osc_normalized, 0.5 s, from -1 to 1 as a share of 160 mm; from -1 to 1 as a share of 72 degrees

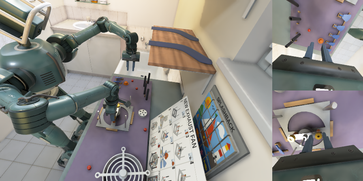R 471 -98 70, 1 1 -100, 11 -99 0, 32. L 504 228 189, 0 1 -100, -99 -10 0, 26. Base. Camera 622 -532 675, -6 75 -66, 99 15 7

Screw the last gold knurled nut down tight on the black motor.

[-0.007, -0.001, 0.004, -0.009, -0.004, 0.818, 0.42, 0.000, 0.000, 0.000, 0.000, 0.000, 0.000, 0.53, 0.000, 0.000, 0.000]
